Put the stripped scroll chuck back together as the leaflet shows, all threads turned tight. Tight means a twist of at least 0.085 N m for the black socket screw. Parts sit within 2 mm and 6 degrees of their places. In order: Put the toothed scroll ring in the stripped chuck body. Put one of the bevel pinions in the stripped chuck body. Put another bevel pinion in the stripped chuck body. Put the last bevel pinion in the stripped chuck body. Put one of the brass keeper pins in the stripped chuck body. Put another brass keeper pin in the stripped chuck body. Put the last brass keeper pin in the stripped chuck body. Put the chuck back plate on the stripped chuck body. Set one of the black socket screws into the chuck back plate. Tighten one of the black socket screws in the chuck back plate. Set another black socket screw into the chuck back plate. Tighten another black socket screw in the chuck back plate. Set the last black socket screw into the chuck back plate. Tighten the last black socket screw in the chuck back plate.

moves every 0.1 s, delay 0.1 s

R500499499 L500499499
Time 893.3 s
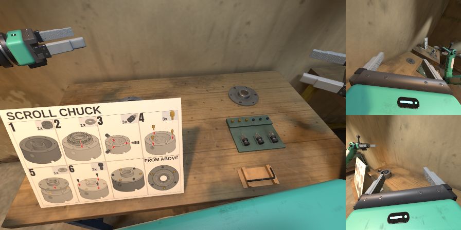C550 R586558343421507561560494579110e622634263 L441545354580506559560486421110e351591259

R500497499 L500497499
R500493499e500493500 L500492499e501494501
R500486499e499486500 L500486498e501487500
R500480498e499480500 L500480498e500481500
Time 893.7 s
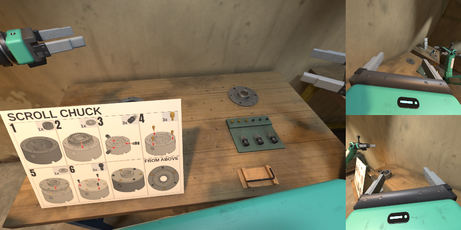C550 R586558343421507561560495580110e623635264 L441545354580507559560486421110e351592259

R500475498e502477502 L500475498e500478502
R500472499e504474504 L500472499e500476504
R500474499e503476502 L500474499e500477503
R500478499e500479500 L500478499e501479501
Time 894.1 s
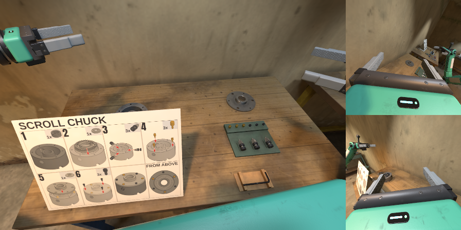C550 R586556343421507561560494580110e623634264 L441543354580506559560486421110e351592259

R500479498e499479500 L500479499e501480500
R500478498e499479500 L500479499e501480500
R500477499e500478501 L500477498e500479501
R500478499e500478501 L500477498e500479501
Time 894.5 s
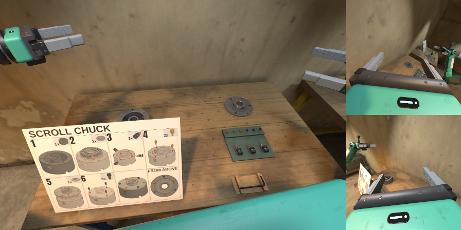C550 R586556343421507561560494580110e623634264 L441543354580507559560486421110e351592259

R500479499e500479500 L500479499e500480500
R500478499e500479500 L500479499e501480501
R500478499e500478500 L499478499e501479501
R500478498e500479500 L500478498e500479500
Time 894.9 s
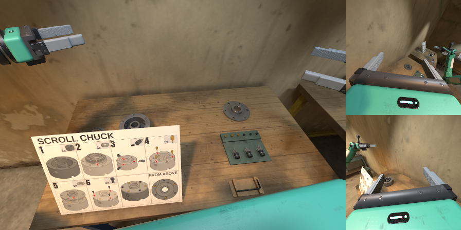C550 R586556343421507561560494580110e624634264 L441543354580507559560486421110e351592259

R500481498e498481499 L500481498e500481499
R499487499e496485497 L500487499e501485498
R499494499 L500494499
hold
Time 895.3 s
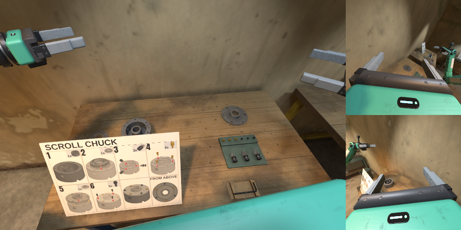C550 R586558343421507561560495580110e623635264 L441545354580507559560486421110e351592259

hold
hold
hold
hold
B499501507
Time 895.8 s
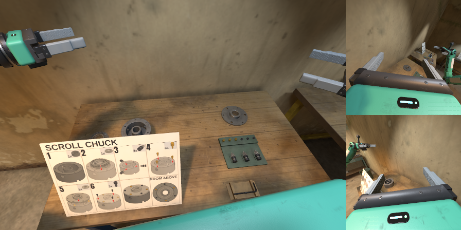C550 R586558343421507561560495579110e622634263 L441545354580507559560486421110e351591259

B498502522
B496504538
B495505551
B493506562
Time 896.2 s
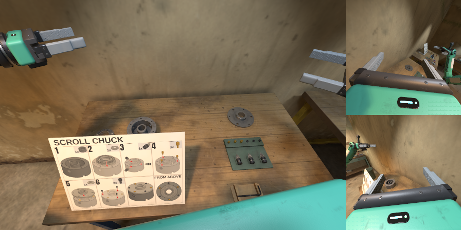C550 R586558343421507561560495580110e622634263 L441545354580507559560486421110e350591258

B492507569
B492507571
B493507569
B494506563
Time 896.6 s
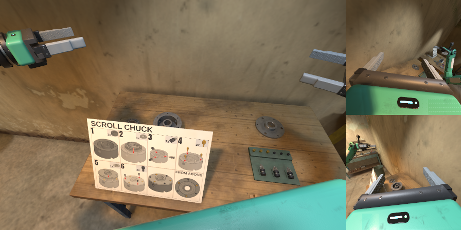C550 R586558343421507561560494580110e623634263 L441545354580506559560486421110e351591259

B495505552
B496504538
B497503522
hold
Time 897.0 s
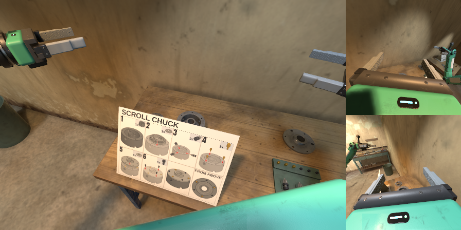C550 R586558343421507561560494580110e623634263 L441545354580506559560486421110e351591259

hold
hold
hold
hold
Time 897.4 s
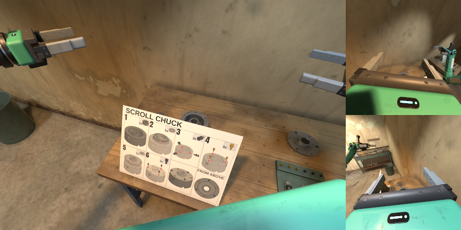C550 R586558343421507561560495579110e622634263 L441545354580507559560486421110e350591259

hold
hold
R498500500499500501500
R495500502498499502500
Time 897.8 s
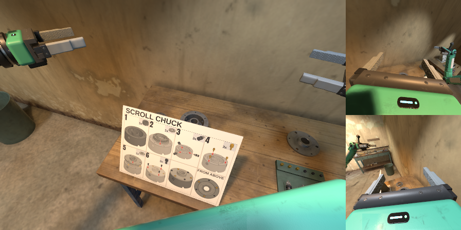C550 R586558343421507561560494579110e623634263 L441545354580507559560486421110e351591259

R492500504496498503500e497500510
R488501507494496503500e496500515
R483501509492496504500e495500517
R479502510490495505500e495499519
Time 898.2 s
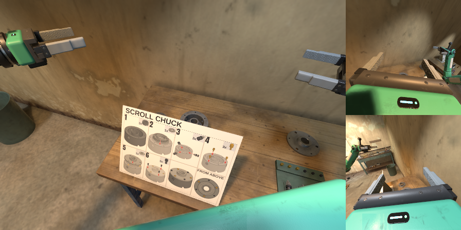C550 R582559346419507558558501581110e621634267 L441545354580507559560486421110e351591259

R475501511489494506500e493499522
R471501513487493506500e492498525
R466501513485493506500e491497528
R462501513483492505500e490495531
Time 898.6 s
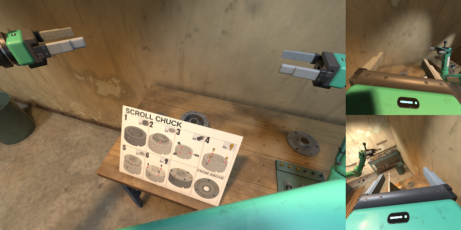C550 R572560351413509549550520585110e619634276 L441545354580507559560486421110e351591259

R458501513482492504500e489493533
R454501512481492503500e488491534
R450502509479492501500e487489536
R447502507478492499500e486486538
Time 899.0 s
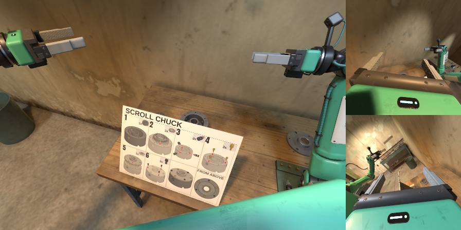C550 R554561357407514535537545581110e614631289 L441545354580507560560486421110e351591258

R446502505478493497500e486483539
R444503503478494495500e486480539
R444504500478496492500
R445506498478497490500
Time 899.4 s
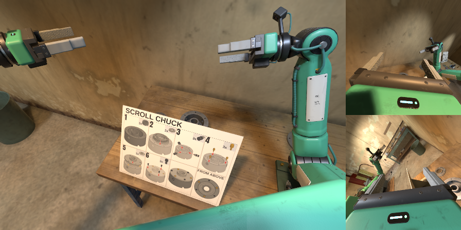C550 R533561360405525520531566568110e609624305 L441545354580507560560486421110e351591258

R447509496478499488500e485472536
R450512495479501486500e486469534
R454514494481504484500e487466532
R459517494483506483500e486464530
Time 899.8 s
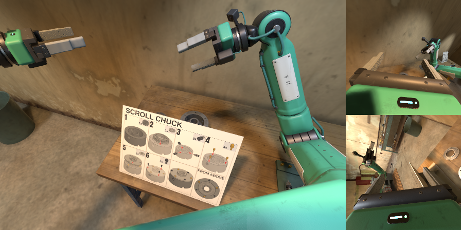C550 R507566359411546504543580542110e603612320 L441545354580507560560486421110e351591258

R464519494485508482500e488464527
R470521496487511481500e488463525
R476522498488513481500e489462522
R482522500490514481500e490461520
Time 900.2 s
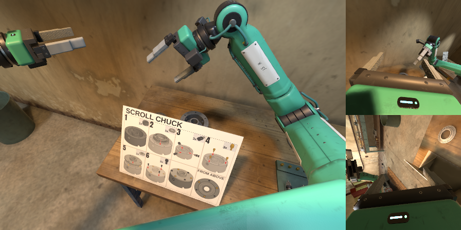C550 R491574357427568500567572518110e598597332 L441545354580506559560486421110e351591258

R488522503493515482500e491463517
R494521505496516483500e491464514
R499520508497517484500e493466511
R503518509498517485500e494468509
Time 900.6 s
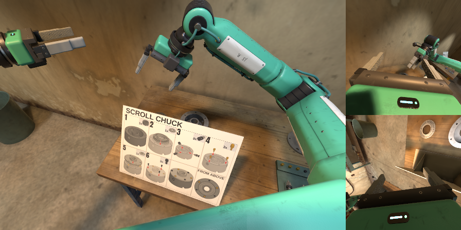C550 R485584359448585504585552493110e594581339 L441545354580506559560486421110e351591258

R506516510500517487500e495471507
R508513511501516488500e494472506
R509511511502514490500e496475504
R510509511502513491500e497479503
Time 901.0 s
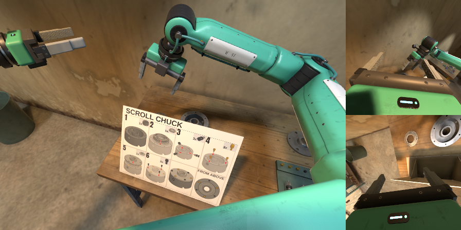C550 R486592364469594514589534471110e592568343 L441545354580506559560486421110e351591258

R511507510502512493500e498481502
R510505509503510494500e496483502
R508502507503507495500e498488501
R506501504502505497500e497492501
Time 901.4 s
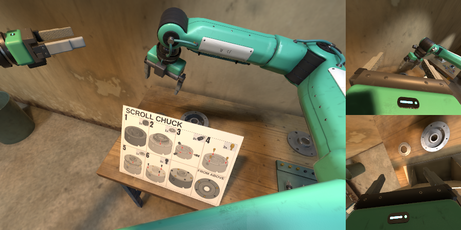C550 R490595368482596521586525456110e591558343 L441544354580506559560486421110e351591258

R504501502501503498500
hold
hold
hold
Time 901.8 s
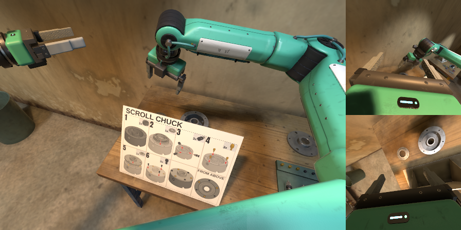C550 R492596370487596524585523452110e590557344 L441545354580506559560486421110e351591258

hold
hold
R502498498
R502498497
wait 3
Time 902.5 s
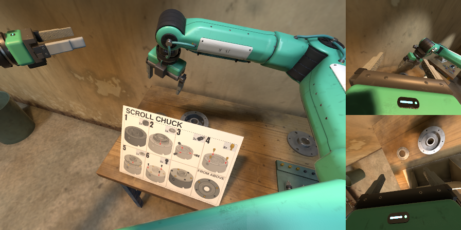C550 R492596369487596524585523452110e591557344 L441545354580506559560486421110e351591258

R501500500500500500497
R500502501
R499508502499499500492
R497517505498498499500
R495527509497496498491
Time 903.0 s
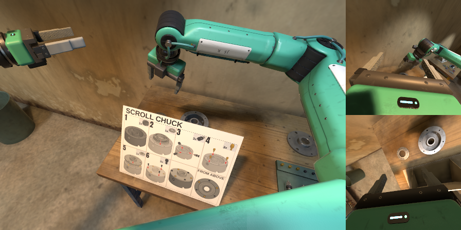C550 R491598370487596523585523453099e590557344 L441545354580506559560486421110e351591258

R493537513497495497500
R492543516496494496492
R491548516496494496500
R490550517496494497500
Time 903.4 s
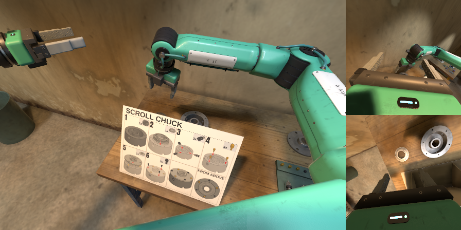C550 R488613376490598517589516458082e585564345 L441545354580507559560486421110e351591258

R490550517496493497500
R490550518495493496500
R490550518495493496500
R491549516496493497497
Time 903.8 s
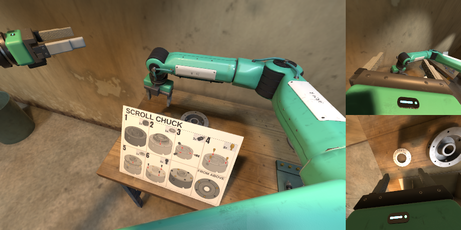C550 R484634384495599509594508466082e574574346 L441545354580507559560486421110e351591258

R493547513496494498500
R495541509497495498500
R497531506498496499500
R499520503499497499500
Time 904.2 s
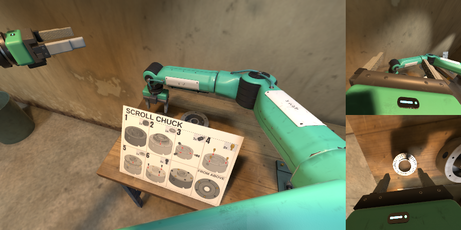C550 R481655389499600501597501474079e562583344 L441545354580507559560486421110e351591258

R501511500
R501504499
R501501499500500500500
hold
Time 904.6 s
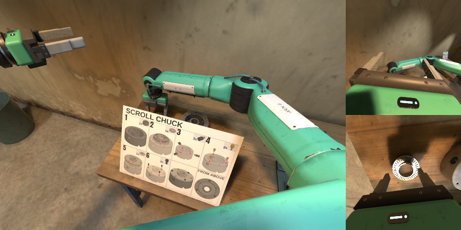C550 R480661390500600500597500477079e559586343 L441545354580506559560486421110e351591258

hold
hold
hold
R502499499
R503501498
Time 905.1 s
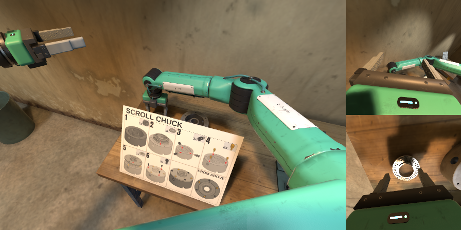C550 R480661390500600500597500477079e559586343 L441545354580506559560486421110e351591258

R504504496
R504509494
R504512494
R503514496
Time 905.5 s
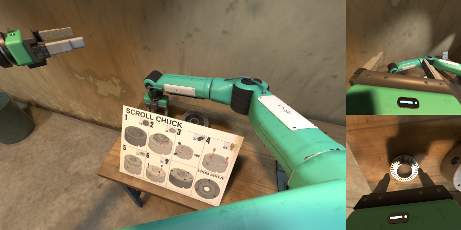C550 R481664389500600500597500477079e560587343 L441545354580506559560486421110e351591258

R502511499
R501507499
R500503499500500500460
R501501499500500500460
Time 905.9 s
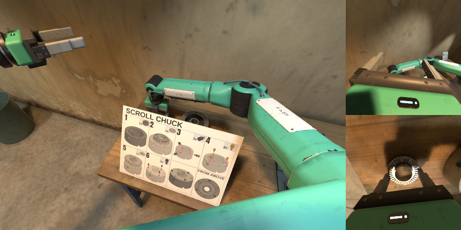C550 R482669388500600500597500477079e560590342 L441545354580506559560486421110e351591258

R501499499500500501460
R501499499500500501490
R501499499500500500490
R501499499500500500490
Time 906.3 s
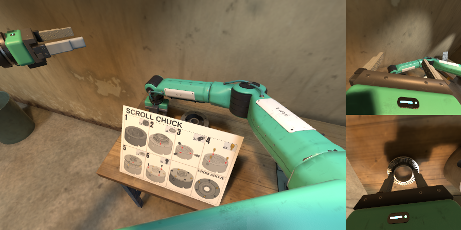C550 R481669388500600500597500477056e560590342 L441545354580506559560486421110e351591258

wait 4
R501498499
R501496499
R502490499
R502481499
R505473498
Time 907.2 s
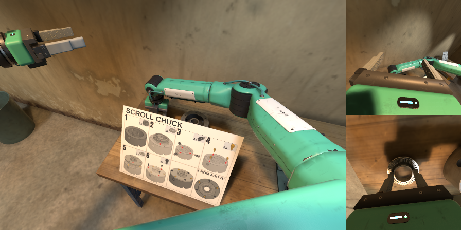C550 R482668388500600499597500477056e560589342 L441545354580506559560486421110e351591258

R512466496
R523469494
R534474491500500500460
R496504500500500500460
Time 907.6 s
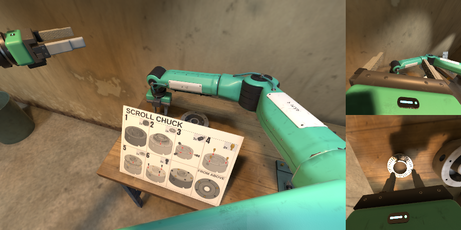C550 R486656387500600500597500477046e568583344 L441545354580506559560486421110e351591258

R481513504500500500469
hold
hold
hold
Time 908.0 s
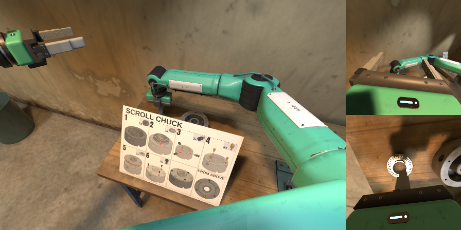C550 R485657387500600500597500477000e567584344 L441545354580506559560486421110e352591258

R502499499500500501511
R500500500
R498502500500500500540
R496504500500500500531
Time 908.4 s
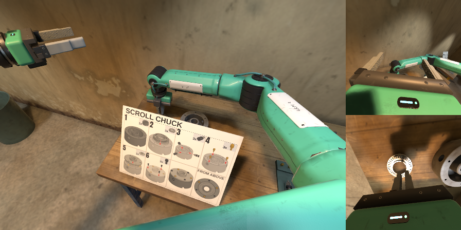C550 R485657388499600500597501477011e566584344 L441545354580506559560486421110e351591258

R495505501500500500539
R495506501
R496505501500500500517
R497504501
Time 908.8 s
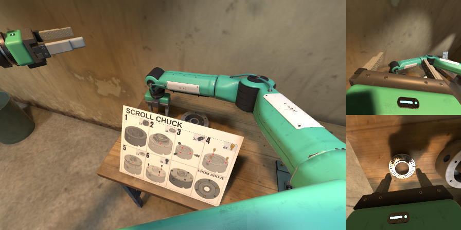C550 R483659388500600500597500477071e563585344 L441545354580506559560486421110e351591258

hold
hold
R501499499
hold
hold
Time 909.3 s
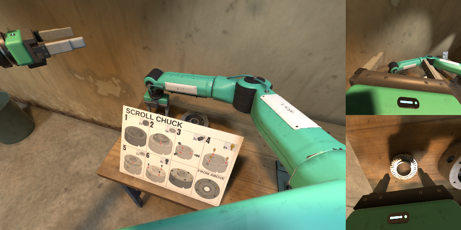C550 R481660389500600500597500477080e562586343 L441545354580506559560486421110e351591258

hold
R501500499
R502503499
R502507498
R502511498
R501514498
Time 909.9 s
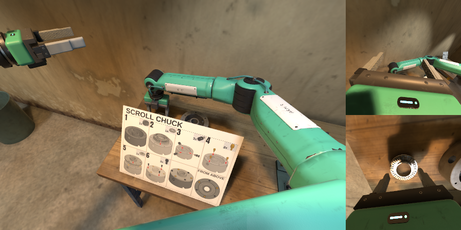C550 R482662389500600500597500477080e562587343 L441545354580506559560486421110e351591258

R501514499
R501511499
R501506499
R501503499501500500460
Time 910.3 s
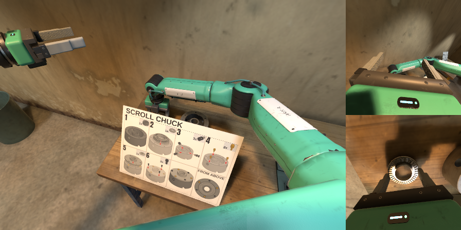C550 R482668388500600500597500477080e560590342 L441545354580506559560486421110e351591258

R501500499501500500460
R501499499500500500460
R501499499500500500460
R501499499500500500490
